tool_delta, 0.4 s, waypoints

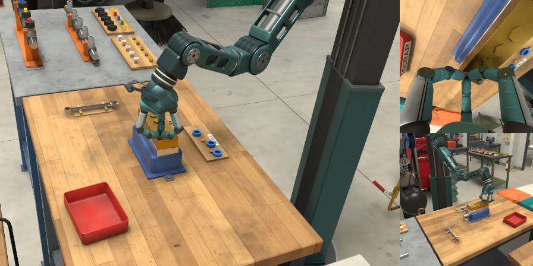R -41 687 1007, 7 100 4, 86 -8 50, 8, tips 0 -12 136, 11 6 136, -10 6 136. Base. Camera 807, 5 55 83, 100 -9 0

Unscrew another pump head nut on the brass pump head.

R500499502499496546507t500497500i503502500m498501500 B500500500
